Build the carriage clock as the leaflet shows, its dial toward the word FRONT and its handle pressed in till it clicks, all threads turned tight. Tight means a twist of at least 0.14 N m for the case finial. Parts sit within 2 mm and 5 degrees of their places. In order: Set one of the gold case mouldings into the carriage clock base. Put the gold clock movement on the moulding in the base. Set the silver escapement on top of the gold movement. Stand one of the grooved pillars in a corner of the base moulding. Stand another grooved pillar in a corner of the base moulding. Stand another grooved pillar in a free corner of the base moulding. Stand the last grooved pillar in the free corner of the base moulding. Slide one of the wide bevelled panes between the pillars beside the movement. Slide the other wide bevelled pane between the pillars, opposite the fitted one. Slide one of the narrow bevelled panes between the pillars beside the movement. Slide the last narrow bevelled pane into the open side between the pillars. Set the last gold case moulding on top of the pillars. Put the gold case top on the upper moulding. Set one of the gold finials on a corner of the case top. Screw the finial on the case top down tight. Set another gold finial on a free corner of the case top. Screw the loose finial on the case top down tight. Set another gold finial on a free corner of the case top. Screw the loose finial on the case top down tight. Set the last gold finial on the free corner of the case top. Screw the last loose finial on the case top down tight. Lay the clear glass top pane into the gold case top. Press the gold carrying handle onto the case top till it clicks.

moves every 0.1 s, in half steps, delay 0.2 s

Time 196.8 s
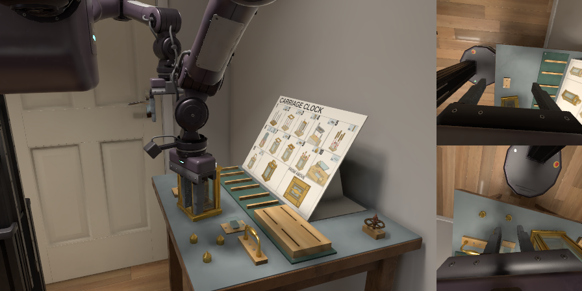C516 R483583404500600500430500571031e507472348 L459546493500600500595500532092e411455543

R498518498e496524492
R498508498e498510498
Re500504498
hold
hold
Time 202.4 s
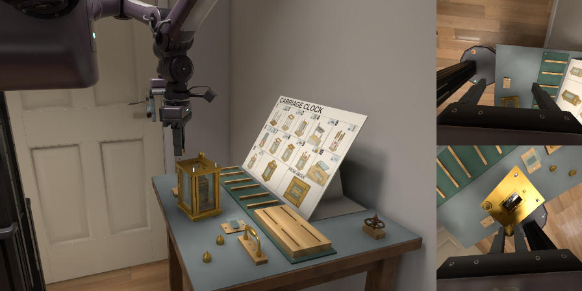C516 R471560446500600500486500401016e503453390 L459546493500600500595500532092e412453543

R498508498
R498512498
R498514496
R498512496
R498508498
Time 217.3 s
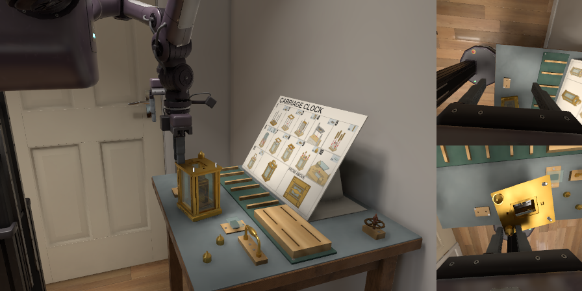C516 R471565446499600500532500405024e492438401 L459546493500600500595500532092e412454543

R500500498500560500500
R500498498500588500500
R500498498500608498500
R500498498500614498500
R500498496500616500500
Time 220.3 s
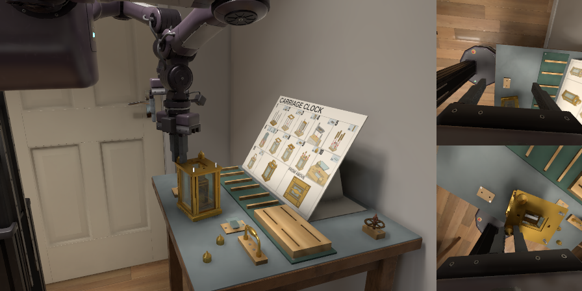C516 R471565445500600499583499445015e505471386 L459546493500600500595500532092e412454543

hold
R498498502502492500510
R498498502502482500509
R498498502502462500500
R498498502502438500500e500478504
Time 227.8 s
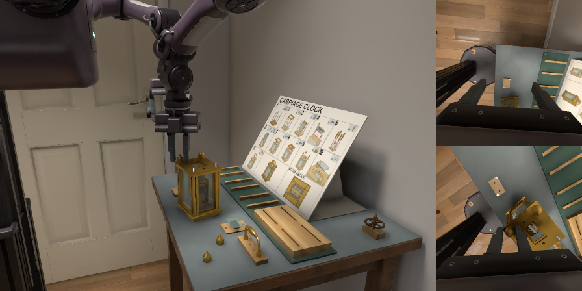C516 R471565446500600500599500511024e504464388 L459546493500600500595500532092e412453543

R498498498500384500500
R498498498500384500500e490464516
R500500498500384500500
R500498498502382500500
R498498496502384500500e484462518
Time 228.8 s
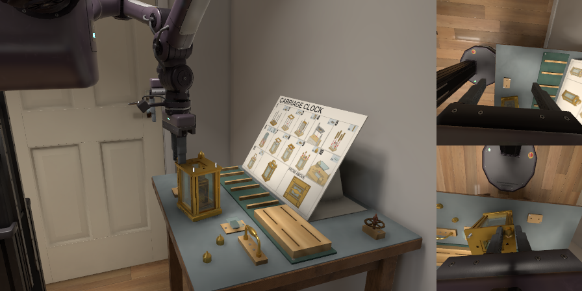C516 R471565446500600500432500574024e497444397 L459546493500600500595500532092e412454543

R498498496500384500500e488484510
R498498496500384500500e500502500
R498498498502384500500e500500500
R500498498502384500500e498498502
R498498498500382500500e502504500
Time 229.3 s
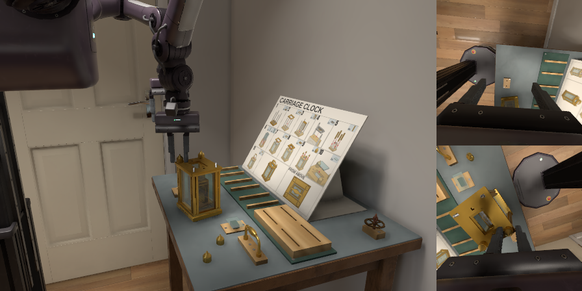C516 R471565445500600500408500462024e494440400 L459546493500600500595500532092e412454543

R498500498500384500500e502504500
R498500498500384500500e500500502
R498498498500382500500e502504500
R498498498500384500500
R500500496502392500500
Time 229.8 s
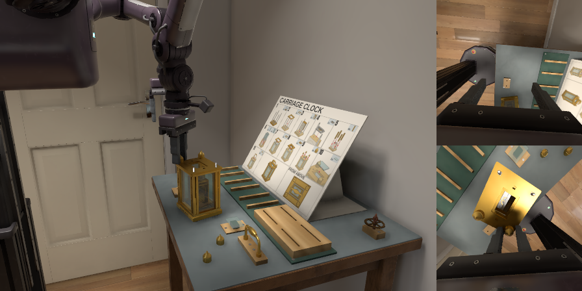C516 R471565446500600500493500400024e494440400 L459546493500600500595500532092e412453543

R498500496500432500500
R498498498500476500500
hold
hold
R500500496500506500476
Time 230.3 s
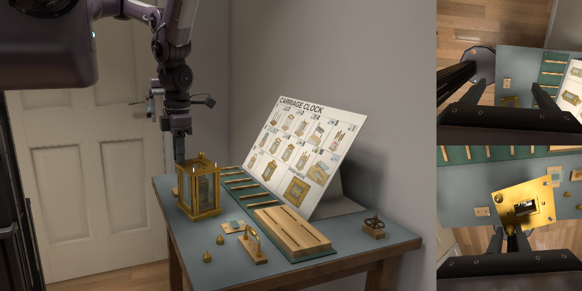C516 R471565446500600500534500406024e491437402 L459546493500600500595500532092e412454543

R498500496500516500500
R498498498500538500500
R498498498500562500500
R498498498500582500500
R498498498500598500500
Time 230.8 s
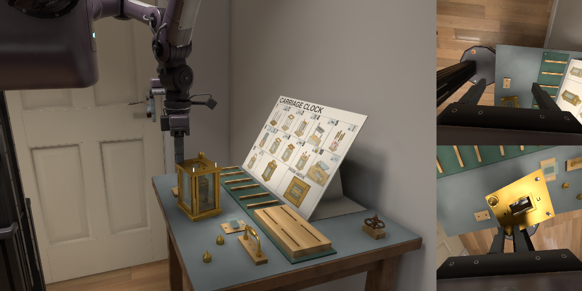C516 R471565446500600500506500400017e493439400 L459546493500600500595500532092e412454543

R498498498500604500500
R498498498500606500500
R498498498500606500500
R498498496500606500500
R498498496500606500500
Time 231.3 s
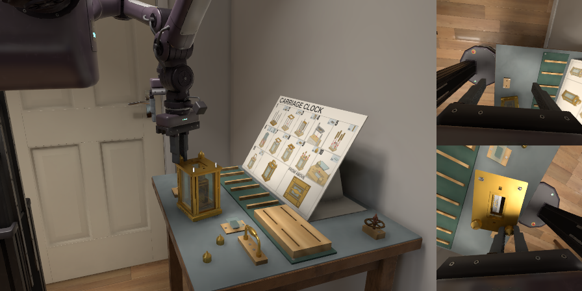C516 R471565446500600500421500438016e500449395 L459546493500600500595500532092e412454543

R496498496500606500500
R496498496500606500500
R496498496500606500500
R496498496500606500500e508528488
R494498496500606502500
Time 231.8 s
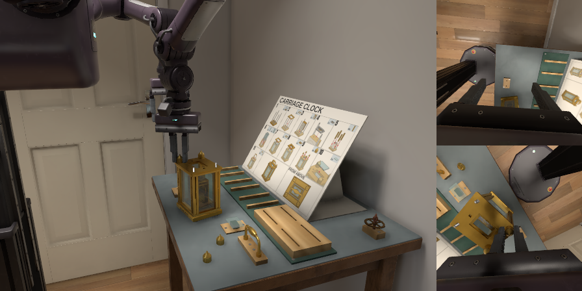C516 R472565446500600500406500534016e503459390 L459546493500600500595500532092e412454543

R494498496500606502500
R494498496500606502500
R494498498500604502500e504526494
R494498498500606502500e502518494
R494498498500606500500e500504502
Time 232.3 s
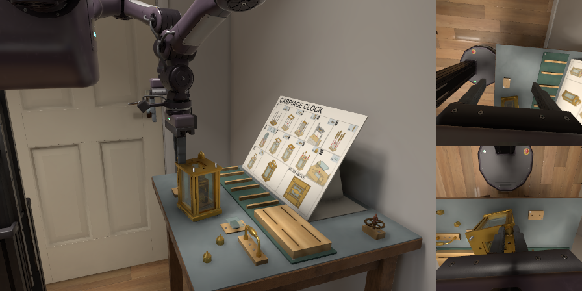C516 R472565446500600500478500598016e505466387 L459547493500600500595500532092e412454543

R494498498500606500500
R494498498500606502500e500498502
R494498500502606502500e500494502
R496498498500606500500e500496502
R498498496500606500500e500502500
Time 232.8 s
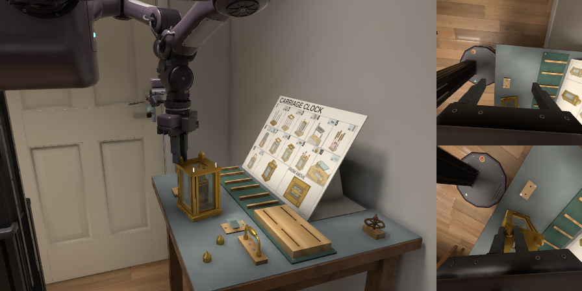C516 R471565446500600500571500571016e505467387 L459547493500600500595500532092e412454543

R498498496500606500500e500506500
R496498496500600500500e500498502
R496498496500564502500
R496498496500524502500
hold
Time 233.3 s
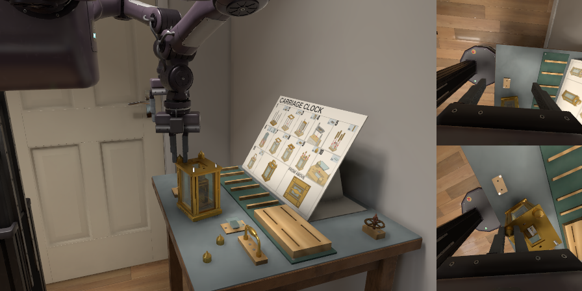C516 R471565446500600500600500491017e505467387 L459546493500600500595500532092e412454543

hold
R496498496500540500500e500506500
R496498496500574500500
R496500498500556500500
hold
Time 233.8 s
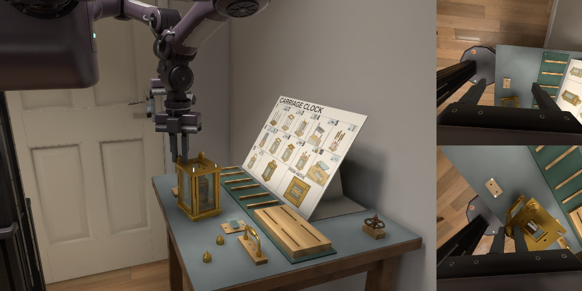C516 R471565445500600500591500459016e505469386 L459546493500600500595500532092e412454543

R496500498
hold
R496500498500500500510
R496500498500494500508
R496500498500484502500
R496500498500462502500
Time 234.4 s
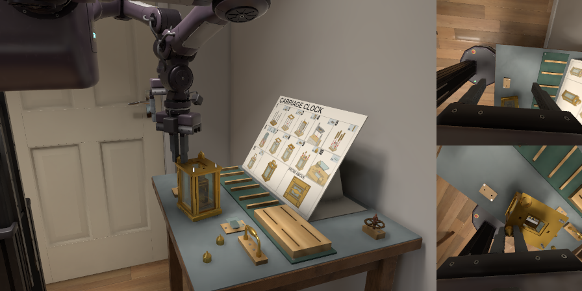C516 R471565445500600500590499457016e505470386 L459546493500600500595500532092e412454543

R498498498502440500500e498482508
R500498498502420500500
R500498498500406500500
R500500496500400500500e496468512
R498498498502400500500
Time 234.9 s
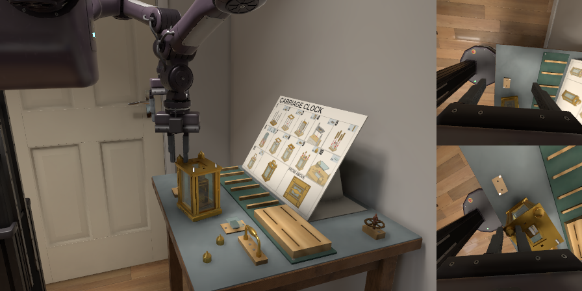C516 R471565446500600500597500526023e504465388 L459546493500600500595500532092e412453543

R498498498502400500500
R500498496500406498500
R498498496500442498500
R498500498500480500500
hold
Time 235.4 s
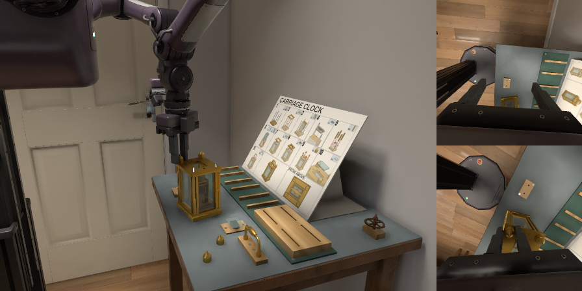C516 R471565445500600500555500583023e503458391 L459546493500600500595500532092e412453543

hold
R498498498502500500477
hold
hold
hold
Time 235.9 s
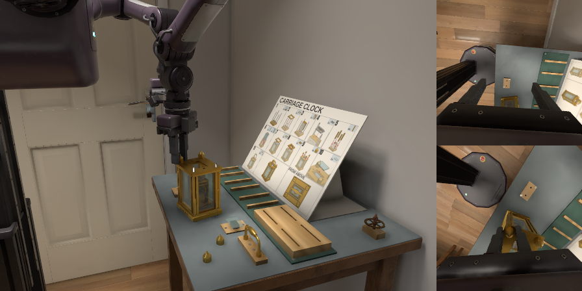C516 R471565446500600500554500584018e503458390 L459546493500600500595500532092e412453543

R498498496500508500500
R498498496500542500500e502506496
R498498496498572500500
R498498496498554500500
R498498496500520500500
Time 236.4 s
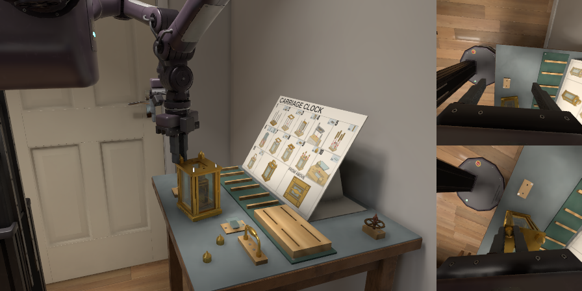C516 R471565446500600500578500562017e504460390 L459547493500600500595500532092e412453543

hold
hold
R498500496500540500500
R498500496500574500500
R498500494500556500500
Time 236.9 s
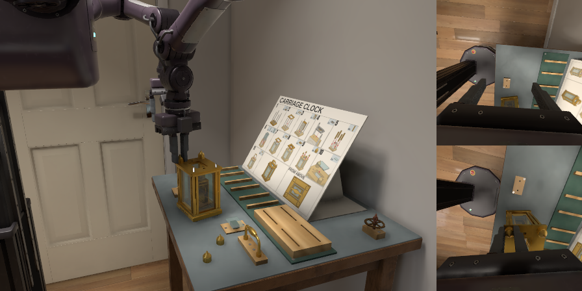C516 R471565446500600500587500549017e504462389 L459546493500600500595500532092e412453543

hold
hold
hold
R496500496498546500500e502508500
R496500496498590500500
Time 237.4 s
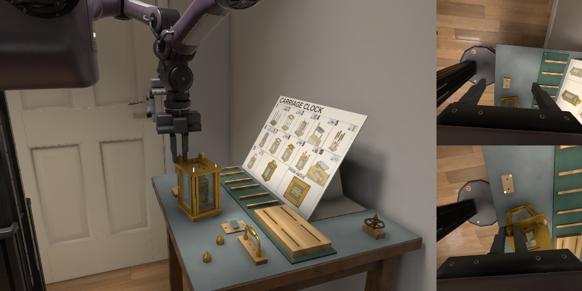C516 R471565446500600500597500523016e505465388 L459546493500600500595500532092e412453543

R496500496500606502500
R496498496500600502500e502528490
R496498496500564500500
R496500498
hold
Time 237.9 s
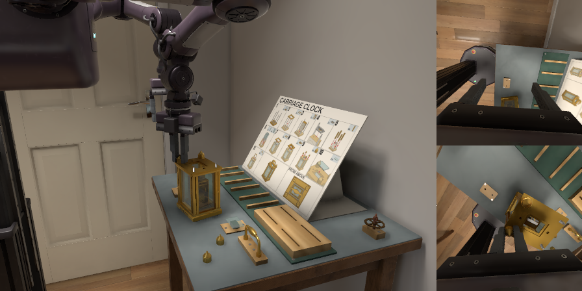C516 R471565445500600500587500451016e505470386 L459546493500600500595500532092e412454543

hold
R496500500502510502500
R496500500502518502500
R496500498500516500500
hold
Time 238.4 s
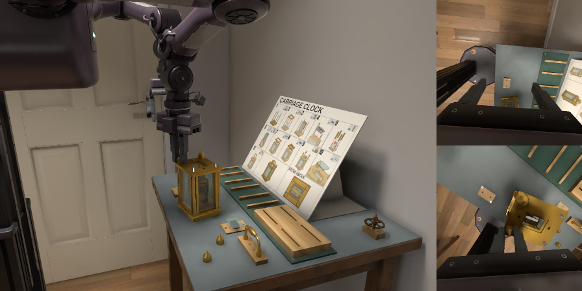C516 R471565445500600500582500443016e505471386 L459546493500600500595500532092e412454543

hold
R496500498500500500515
hold
hold
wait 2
R500498498
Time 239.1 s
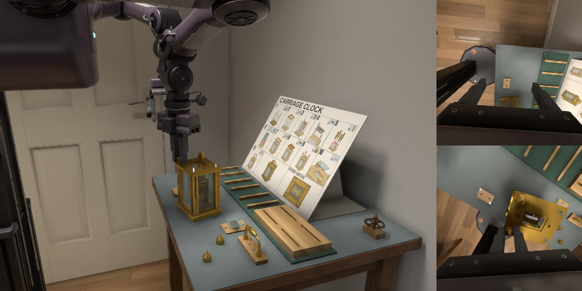C516 R471565445500600500581500442027e505471386 L459546493500600500595500532092e412454543

R500496498
R500484498e500474504
R500470496e502454502
R500454494502490500500e500450496
R504448486500476500500e500442488
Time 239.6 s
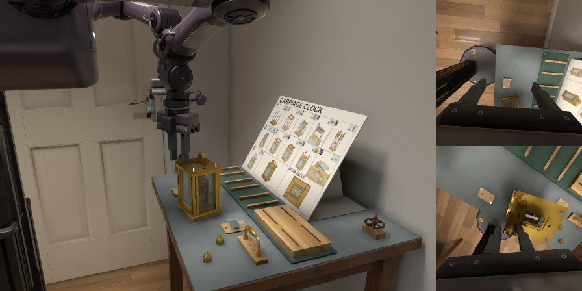C516 R471563446500600500581500442031e505466387 L459546493500600500595500532092e412453543

R515460470500454500500e503436472
R525482455500436502500e505450456
R529498449500428500500
R529506451500426500500
R525510457500426500500
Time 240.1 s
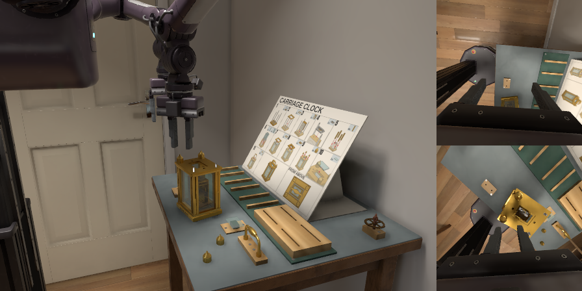C516 R475554439500600500597500478031e506453378 L459546493500600500595500532092e412454543

R523512461500426500500
R521514461500424500500
R521516463500424500500
R521518463500424498500
R519518462500424498500
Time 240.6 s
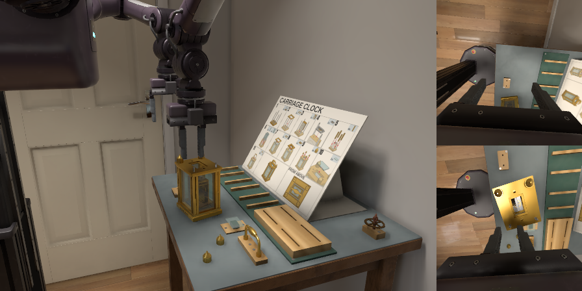C516 R482557428500600500588500547031e507450368 L459546493500600500595500532092e411454543

R519518464500424500500
R519518466500426500500
R519520468500426500500e503508470
R519522468502424500500e503528462
R519526466500424500500e505540452
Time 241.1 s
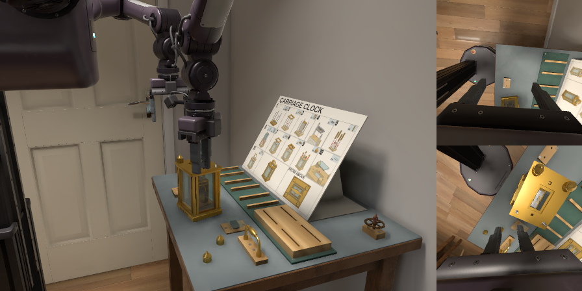C516 R488563419500600500536500593031e506450361 L459546493500600500595500532092e412454543

R517526466500424500500e501540460
R517528468500424500500e499542460
R517530468500424498500e497540458
R517534468502426498500e497540466
R517540470500426500500e497534472 Le508492498
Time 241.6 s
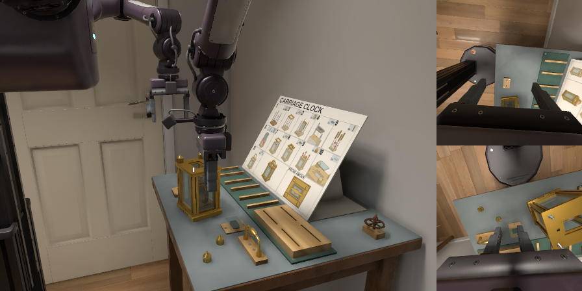C516 R494570410500600500466500594031e507461349 L459546493500600500595500532092e411454543

R515546474500426500500e497538478
R511552478500430500500e498534488
R506548486502448500500e500522498
R502542494502468500500e498530504
R498530496500484498500e498530500
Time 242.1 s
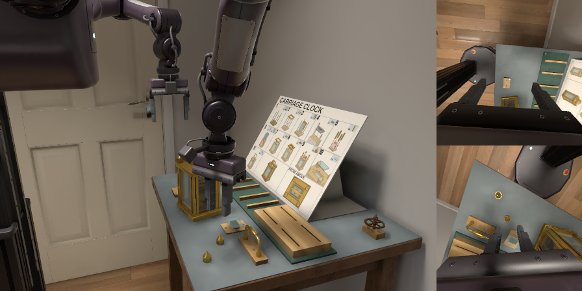C516 R498584403500600500413500550031e506469344 L459546493500600500595500532092e412453543

R498516498500496498500e498520500
R498506500e498514498
Re500504498
hold
hold
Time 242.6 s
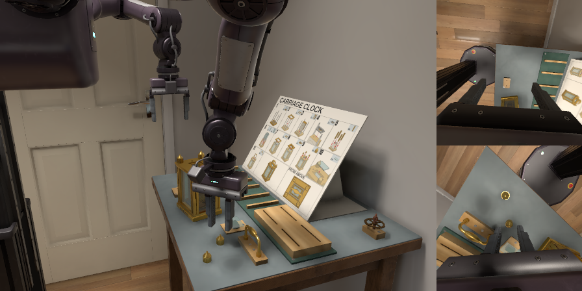C516 R498589403500600500410500544031e505475344 L459546493500600500595500532092e412453543

R498500498
hold
R498508498
R498520500
R498532500
R498540498
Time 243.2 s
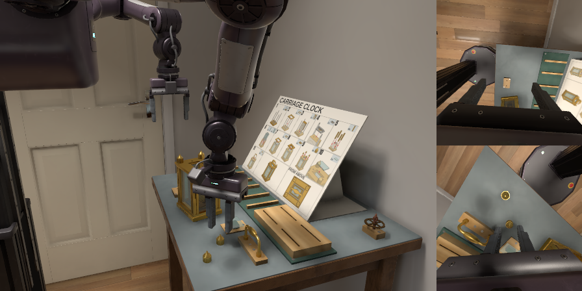C516 R498591403500600500410500544031e505476345 L459546493500600500595500532092e412453543

R498538498
R498526498
R498512498
hold
R498502498
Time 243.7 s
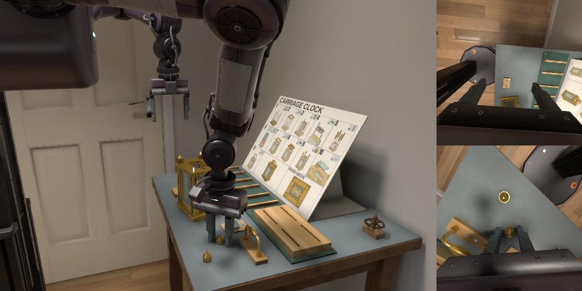C516 R498599403500600500410500544031e505481347 L459546493500600500595500532092e412453543

hold
hold
R498502498500500500469
hold
hold
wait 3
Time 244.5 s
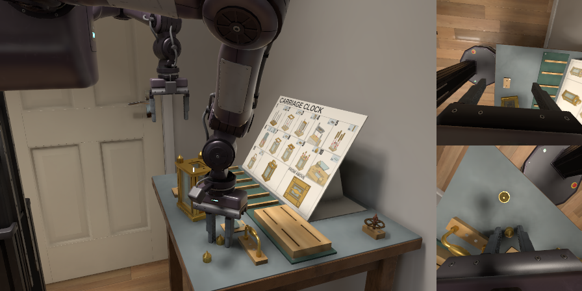C516 R498599403500600500410500544019e505481347 L459546493500600500595500532092e412453543

R498494500500498500500
R498478500500494500500
R498454508500478500500
R498430520500454500500
R495420530500436500500
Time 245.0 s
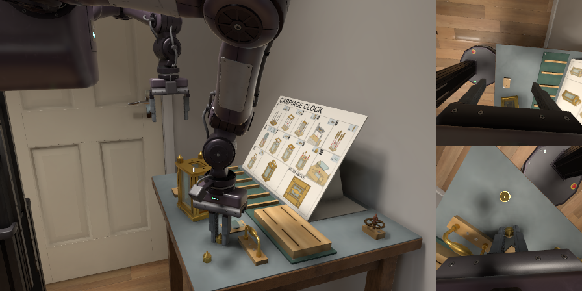C516 R498596403500600500408500540016e505477346 L459546493500600500595500532092e412453543

R495424536500426500500e509442534
R495432538500422500500
R497436540500422500500
R497440540500424500500
R497442540500424500500
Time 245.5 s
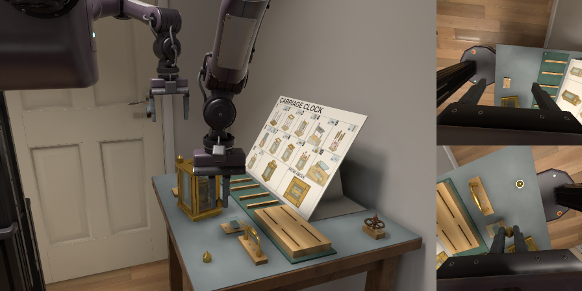C516 R497576413500600500403500476016e508462354 L459546493500600500595500532092e412453543

R495442542500422500500
R493442544500422500500
R495444548500426500500e491452548
R495448550500432500500
R495458550500442500500
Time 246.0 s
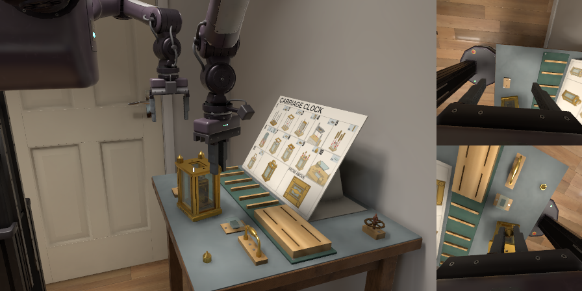C516 R496560425500600500444500417016e506449365 L459546493500600500595500532092e412453543

R495476544500456500500
R497500530500470502500
R500524512502484500500
R500534500502492500500
R498526496
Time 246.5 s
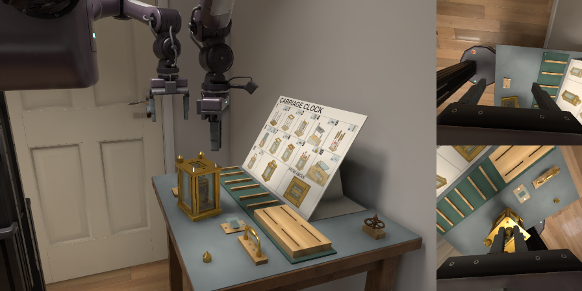C516 R496555437499600500484499401016e505446374 L459546493500600500595500532092e412453543

R498514498
hold
hold
hold
hold
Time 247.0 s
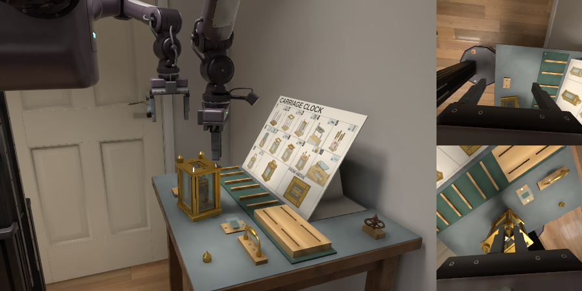C516 R496560437499600500486500401016e505448375 L459546493500600500595500532092e411454543

R498504496
R498510496
R498514498
R498512498
R498510498
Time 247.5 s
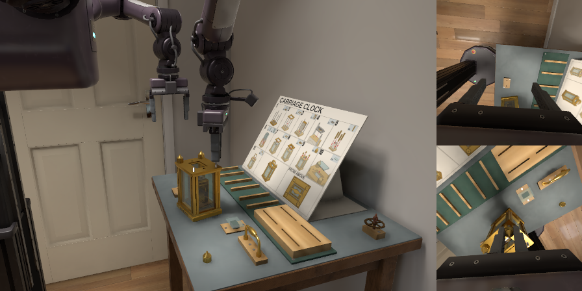C516 R496562437499600500486500401016e505450376 L459546493500600500595500532092e412453543

R498508498
hold
hold
hold
R498504496
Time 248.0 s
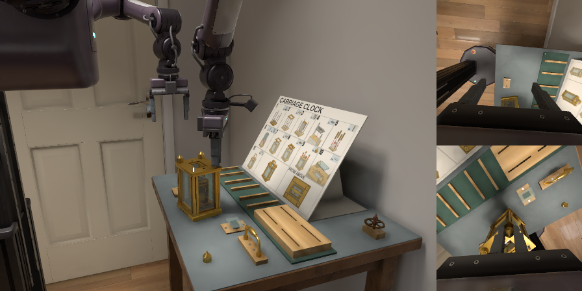C516 R496564437499600500486500401016e506451377 L459546493500600500595500532092e412453543

R498508498500506500500
R498506498500530500500
R498502498500558500500
R498502498500586500500
R498502498500606500500
R498502498500616500500
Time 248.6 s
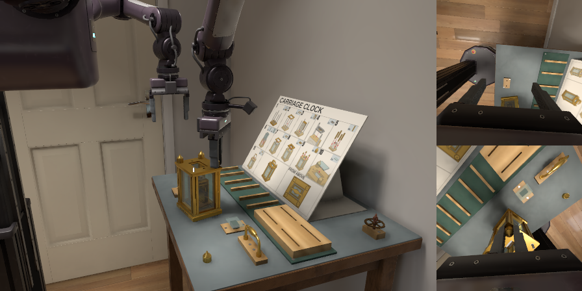C516 R495565437500600500448500414016e507455375 L459546493500600500595500532092e412453543

R498502496498618500500e504528492
R498502496498620502500
R498502496500620500500
R498500498500618500500
R498500498500618502500
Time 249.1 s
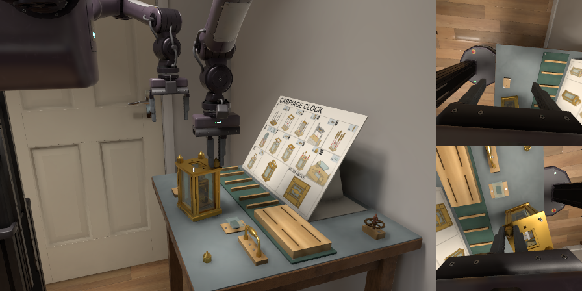C516 R495565437500600500400500497016e508463371 L459546493500600500595500532092e412453543

R498500498500620500500
R498500498500618500500e500510500
R498500498500616502500e500500502
R498500498500618502500e500502502
R498502498500618500500e500504502
